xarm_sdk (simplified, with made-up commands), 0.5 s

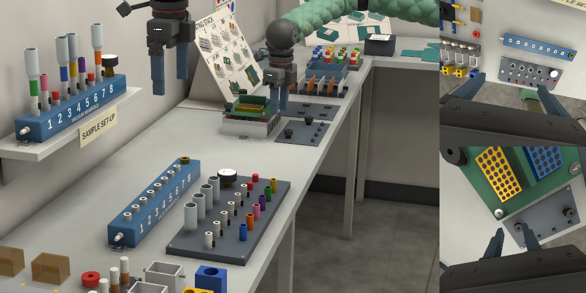R 639 -120 87, 1 0 -100, -30 -96 0, 38. L 692 556 329, 0 0 -100, 0 -100 0, 110. Base. Camera 195 1803 678, 29 -90 -34, -95 -31 0
right.set_servo_cartesian([639.4, -120.1, 86.8, -179.9, -0.5, -17.2])
right.set_gripper_position(296)
left.set_servo_cartesian([692.5, 556.0, 328.9, 179.9, 0.0, 0.0])
left.set_gripper_position(850)
base.move(0.0, 0.0, 0.0)

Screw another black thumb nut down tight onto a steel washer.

right.set_servo_cartesian([610.8, -121.6, 49.0, -180.1, -0.1, -9.1])
left.set_servo_cartesian([692.8, 556.1, 328.6, 180.0, 0.0, 0.0])
